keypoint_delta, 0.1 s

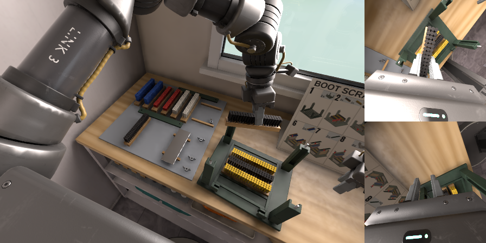R 446 480 183, 0 100 0, -74 0 -67, 28. L 231 397 356, 22 96 -18, -7 -17 -98, 20. Base. Camera 630, 0 76 65, 100 0 0

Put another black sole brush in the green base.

R503503498499501500499501500 L537520485505504525515493483 B500500500
